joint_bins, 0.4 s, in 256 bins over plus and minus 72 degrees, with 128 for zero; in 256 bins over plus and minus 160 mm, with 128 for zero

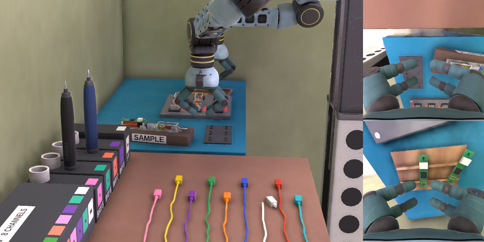R joints -26 25 4 118 20 -92 22, 286 -336 38, -1 -7 -100, 97 -23 0, 22, tips 18 -19 109, 19 19 109, -19 19 109, -19 -19 109. L joints 54 61 -99 124 -129 69 70, 301 206 74, 0 0 -100, 100 -3 0, 20, tips 18 18 109, 19 -19 109, -19 -18 109, -19 18 109. Torso joints 875. Base. Camera 222 1682 526, 8 -95 -30, -100 -9 0

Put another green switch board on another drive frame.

130 127 125 120 125 135 127 51 128 128 128 128 128 128 128 128 128 128 128 128 128 128 128 128 128 128 128 46 128 128 128 128 128 128 128 128 128 128 128 128 128 128 128 128
